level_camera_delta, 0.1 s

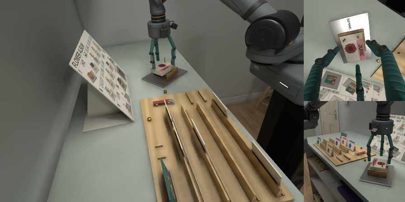R 13 380 858, 1 100 0, 98 0 -22, 98. Camera 461, -5 58 82, 100 9 0

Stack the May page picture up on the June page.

R509474476501508499496
